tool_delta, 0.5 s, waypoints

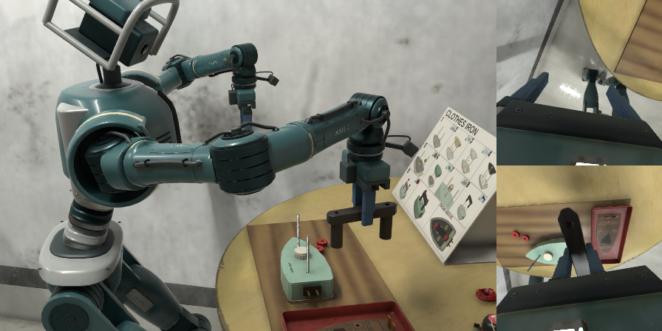R 205 479 997, 0 100 0, 28 0 -96, 27. L -22 459 1538, 0 100 1, 10 1 -99, 110. Base. Camera 1467, -1 35 94, 100 4 0

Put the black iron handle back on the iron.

R467423496499500398474 L500500500499500500500 B500500500
